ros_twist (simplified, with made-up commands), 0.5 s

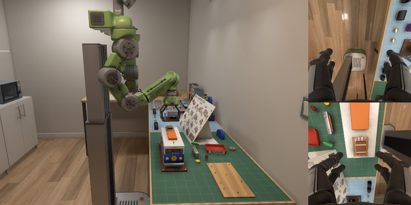R 338 -67 1002, -1 1 -100, -100 1 1, 79, tips 19 -47 146, 18 47 146, -18 47 146, -18 -47 147. L 67 544 1008, 0 0 -100, 100 1 0, 126, tips 18 74 147, 18 -74 147, -18 -74 147, -18 74 147. Base. Camera 190 -1298 1407, 4 97 -24, 100 -4 0

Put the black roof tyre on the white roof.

right_twist: {linear: {x: 0.001, y: 0.003, z: 0.000}, angular: {x: 0.00, y: 0.00, z: 0.00}}
right_gripper: {position: 0.079}
right_thumb: {thumb_x: 0.000, thumb_y: 0.000, thumb_z: 0.000}
right_index: {index_x: 0.000, index_y: 0.000, index_z: 0.000}
right_middle: {middle_x: 0.000, middle_y: 0.000, middle_z: 0.000}
right_ring: {ring_x: 0.000, ring_y: 0.000, ring_z: 0.000}
left_twist: {linear: {x: 0.001, y: 0.003, z: -0.002}, angular: {x: 0.00, y: 0.00, z: 0.00}}
left_gripper: {position: 0.126}
left_thumb: {thumb_x: 0.000, thumb_y: 0.000, thumb_z: 0.000}
left_index: {index_x: 0.000, index_y: 0.000, index_z: 0.000}
left_middle: {middle_x: 0.000, middle_y: 0.000, middle_z: 0.000}
left_ring: {ring_x: 0.000, ring_y: 0.000, ring_z: 0.000}
cmd_vel: {linear: {x: 0.042, y: 0.181}, angular: {z: 0.000}}
